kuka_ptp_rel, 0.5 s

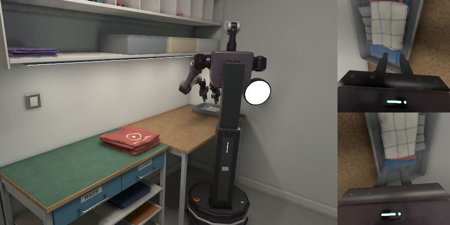R joints 79 -1 -105 71 -80 -31 107, 528 3 958, 38 -24 -89, 76 -47 45, 28. L joints 30 21 -27 82 -65 -52 -31, 594 110 959, 39 -24 -89, -75 47 -45, 30. Torso joints 869. Base. Camera -1872 362 1517, 96 4 -28, 5 -100 3

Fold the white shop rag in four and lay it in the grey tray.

R: PTP_REL {A1 4.15, A2 0.57, A3 -1.54, A4 3.64, A5 -0.17, A6 5.02, A7 2.65}
R: GRIP(31.2)
L: PTP_REL {A1 1.67, A2 -0.95, A3 2.09, A4 0.72, A5 -7.39, A6 -2.25, A7 5.59}
SET_torso({t1 -2.4})
